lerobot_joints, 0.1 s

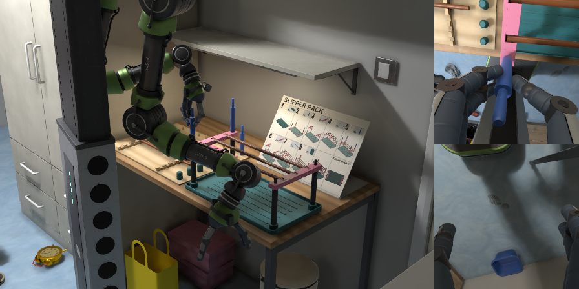R joints 53 -20 97 -31 -102 -52, 152 -407 79, 0 0 -100, 100 0 0, 126, tips 0 -75 146, 12 74 147, -12 74 147. L joints -13 -25 133 33 -90 123, 299 115 271, -3 4 -100, 26 -97 -5, 8, tips 0 13 144, 12 -12 146, -12 -13 146. Torso joints 839. Base. Camera -502 -1652 1007, 42 82 -39, 89 -45 0
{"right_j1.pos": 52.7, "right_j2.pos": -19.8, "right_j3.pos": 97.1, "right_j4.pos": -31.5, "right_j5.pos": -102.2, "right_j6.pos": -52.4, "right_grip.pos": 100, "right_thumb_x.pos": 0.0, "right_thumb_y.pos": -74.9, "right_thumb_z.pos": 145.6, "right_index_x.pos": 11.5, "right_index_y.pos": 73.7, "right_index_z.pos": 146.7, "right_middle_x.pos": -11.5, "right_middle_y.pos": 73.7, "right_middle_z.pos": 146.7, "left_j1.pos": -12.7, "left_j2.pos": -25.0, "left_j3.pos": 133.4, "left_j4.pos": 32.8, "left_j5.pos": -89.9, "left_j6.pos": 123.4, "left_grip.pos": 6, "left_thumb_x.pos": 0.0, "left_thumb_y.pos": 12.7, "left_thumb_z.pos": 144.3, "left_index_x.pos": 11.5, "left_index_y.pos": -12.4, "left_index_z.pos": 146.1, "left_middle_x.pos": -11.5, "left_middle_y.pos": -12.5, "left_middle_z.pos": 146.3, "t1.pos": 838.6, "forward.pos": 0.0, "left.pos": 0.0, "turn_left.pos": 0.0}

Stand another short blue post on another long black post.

{"right_j1.pos": 52.7, "right_j2.pos": -19.8, "right_j3.pos": 97.1, "right_j4.pos": -31.5, "right_j5.pos": -102.2, "right_j6.pos": -52.4, "right_grip.pos": 100, "right_thumb_x.pos": 0.0, "right_thumb_y.pos": -74.8, "right_thumb_z.pos": 145.6, "right_index_x.pos": 11.5, "right_index_y.pos": 73.6, "right_index_z.pos": 146.8, "right_middle_x.pos": -11.5, "right_middle_y.pos": 73.6, "right_middle_z.pos": 146.8, "left_j1.pos": -12.8, "left_j2.pos": -25.5, "left_j3.pos": 132.0, "left_j4.pos": 32.9, "left_j5.pos": -88.1, "left_j6.pos": 122.5, "left_grip.pos": 0, "left_thumb_x.pos": 0.0, "left_thumb_y.pos": -1.0, "left_thumb_z.pos": 138.4, "left_index_x.pos": 11.5, "left_index_y.pos": -1.6, "left_index_z.pos": 142.0, "left_middle_x.pos": -11.5, "left_middle_y.pos": -1.6, "left_middle_z.pos": 141.9, "t1.pos": 838.6, "forward.pos": 0.0, "left.pos": 0.0, "turn_left.pos": 0.0}
